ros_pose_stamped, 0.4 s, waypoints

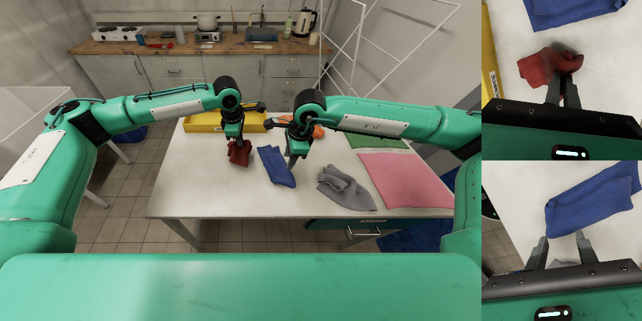R 481 -169 985, 1 0 -100, 100 -3 1, 44. L 567 1 987, 8 -18 -98, -98 14 -10, 7. Base. Head 0 52. Camera 131 -1 1425, 62 0 -79, 0 -100 0
right_pose: {position: {x: 0.4812, y: -0.1685, z: 0.9848}, orientation: {x: 0.717, y: 0.697, z: 0.005, w: 0.003}}
right_gripper: {position: 0.0442}
left_pose: {position: {x: 0.5673, y: 0.0006, z: 0.9867}, orientation: {x: 0.648, y: -0.756, z: 0.093, w: 0.029}}
left_gripper: {position: 0.0067}
base: {forward: 0.0000, left: 0.0000, turn_left: 0.000}
head: {pan: -0.001, tilt: 0.901}

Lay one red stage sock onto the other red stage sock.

right_pose: {position: {x: 0.4812, y: -0.1686, z: 0.9847}, orientation: {x: 0.717, y: 0.697, z: 0.005, w: 0.003}}
left_pose: {position: {x: 0.4902, y: 0.0121, z: 0.9184}, orientation: {x: 0.598, y: -0.783, z: 0.148, w: -0.089}}
left_gripper: {position: 0.0056}
base: {forward: 0.0000, left: 0.0002, turn_left: 0.000}
head: {pan: 0.000, tilt: 0.901}
